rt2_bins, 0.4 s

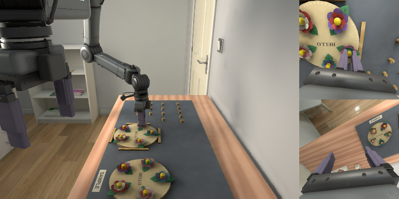R 326 -430 374, 0 0 -100, 0 100 0, 94. L 269 191 51, 0 0 -100, -9 100 0, 15. Base. Camera 580 -662 530, -28 89 -37, 96 29 -1

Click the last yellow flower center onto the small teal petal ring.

0 128 128 128 128 128 128 0 126 129 117 128 128 128 254 128 128 128
